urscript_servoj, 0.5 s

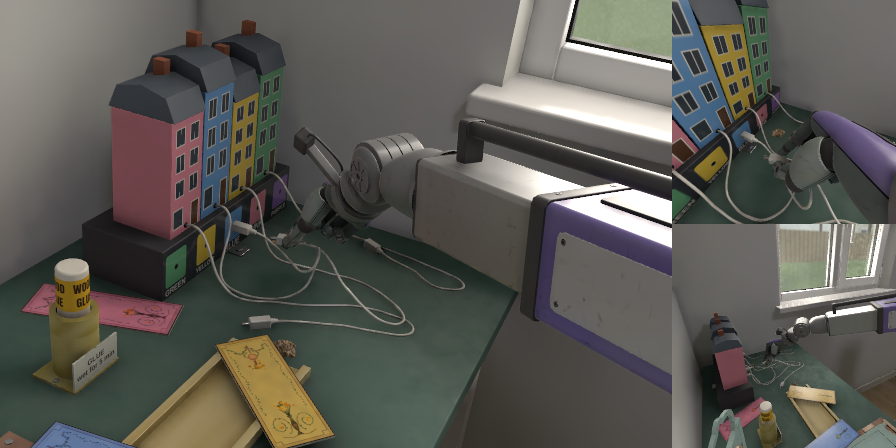R joints 32 79 142 -6 -34 61, 716 -390 59, 54 20 -82, 24 -97 -7, 0, tips 15 39 121, 17 61 122, 7 32 71, -8 28 65, -17 31 56. Torso joints 641. Base. Camera 268 383 551, 40 -79 -46, -86 -50 11
servoj([0.5586, 1.3868, 0.142, -0.0989, -0.5920, 1.0565])
rq_move(255)
set_thumb([0.015, 0.039, 0.121])
set_index([0.017, 0.061, 0.122])
set_middle([0.007, 0.032, 0.071])
set_ring([-0.008, 0.028, 0.065])
set_little([-0.017, 0.031, 0.056])
set_torso([0.641])
set_base([0.000, 0.000, 0.0000])

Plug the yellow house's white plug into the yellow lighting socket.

servoj([0.4154, 1.3668, 0.161, -0.4457, -0.6541, 1.5505])
set_thumb([0.018, 0.059, 0.113])
set_index([0.020, 0.039, 0.115])
set_middle([0.007, 0.033, 0.070])
set_ring([-0.008, 0.028, 0.064])
set_little([-0.017, 0.031, 0.057])
set_base([0.000, 0.000, -0.0002])
